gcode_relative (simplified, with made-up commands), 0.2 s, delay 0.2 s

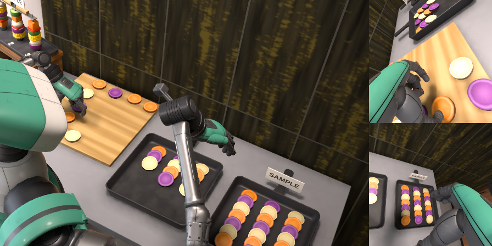R 436 -155 396, 0 0 -100, 100 0 0, 96, tips 15 -12 123, 21 106 124, 4 106 125, -13 107 122, -28 104 102. L 333 464 59, 2 0 -100, -66 75 -2, 41, tips 15 -9 117, 15 -85 118, 6 -43 74, -10 -40 66, -21 -39 59. Base. Camera -120 -788 1278, 44 58 -68, 85 -52 10

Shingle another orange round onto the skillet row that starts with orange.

T2 G91 G1 X-0.5 Y0.0 Z-0.9 A-0.1 B0.4 C0.0 S41.2
